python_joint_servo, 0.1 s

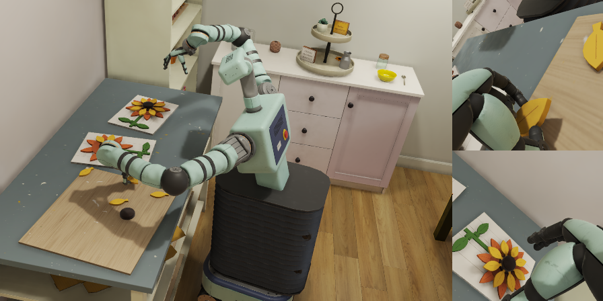R joints 146 68 -83 107 -118 108 -144, 516 -111 299, 0 0 -100, 100 0 0, 81, tips 13 -10 103, 18 89 104, 3 90 105. L joints 57 96 -39 97 -77 102 58, 462 369 35, -1 -1 -100, 28 96 -1, 17, tips 13 -18 91, 14 -59 92, 5 -37 55. Torso joints 101. Base. Camera -250 1630 1173, 23 -80 -56, -94 -34 10
right.servo_j([2.556, 1.193, -1.440, 1.860, -2.056, 1.881, -2.519])
right.gripper.move(0.081)
right.move_thumb(0.013, -0.010, 0.103)
right.move_index(0.018, 0.089, 0.104)
right.move_middle(0.003, 0.090, 0.105)
left.servo_j([0.996, 1.681, -0.684, 1.689, -1.350, 1.786, 1.005])
left.gripper.move(0.017)
left.move_thumb(0.013, -0.018, 0.091)
left.move_index(0.014, -0.059, 0.092)
left.move_middle(0.005, -0.037, 0.055)
torso.move(0.101)
base.move(0.000, 0.000, 0.000)

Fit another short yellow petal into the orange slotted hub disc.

left.servo_j([1.084, 1.547, -0.678, 1.676, -1.417, 1.701, 1.271])
left.gripper.move(0.002)
left.move_thumb(0.013, -0.020, 0.090)
left.move_index(0.014, -0.055, 0.091)
